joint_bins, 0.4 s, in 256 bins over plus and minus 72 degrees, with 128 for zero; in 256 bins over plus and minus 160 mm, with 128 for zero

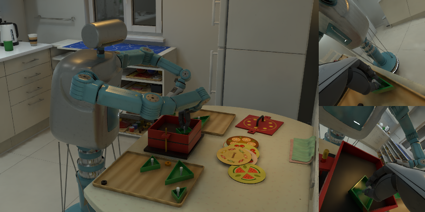R joints 85 2 -77 52 108 -85 -85, 499 44 867, -1 3 -100, -66 75 3, 5, tips 16 35 124, 24 54 125, 7 56 125. L joints 89 72 -101 85 121 -87 -123, 380 415 817, 0 0 -100, 63 77 0, 4, tips 15 -37 124, 25 -55 126, 6 -57 125. Torso joints 247. Base. Camera 661 -1654 1614, -16 92 -35, 99 17 -1

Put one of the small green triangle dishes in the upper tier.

128 128 128 128 128 128 128 30 127 123 129 129 132 129 128 132 129 140 135 139 141 132 116 150 0 128 128 128 128 129 128 127 129 128 128 128 128 128
